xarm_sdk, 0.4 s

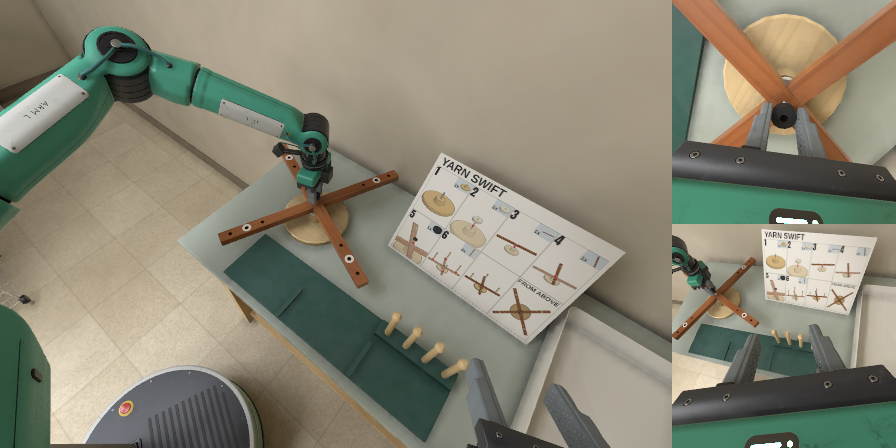R 637 -228 492, 54 54 -64, 71 -70 0, 56. L 704 333 116, 0 -1 -100, 76 64 -1, 27. Base. Camera 477 -186 779, 29 50 -82, 89 -45 4
right.set_servo_cartesian([637.3, -227.9, 492.2, 179.6, -50.2, 45.5])
right.set_gripper_position(429)
left.set_servo_cartesian([703.8, 333.0, 115.5, -179.4, 0.4, 130.1])
left.set_gripper_position(208)
base.move(0.0, 0.0, 0.0)

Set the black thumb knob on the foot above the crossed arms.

right.set_servo_cartesian([637.6, -228.2, 492.0, 179.6, -50.2, 45.5])
left.set_servo_cartesian([704.2, 333.0, 107.1, -179.4, 0.4, 130.2])
left.set_gripper_position(3)
base.move(0.0, -0.1, 0.0)
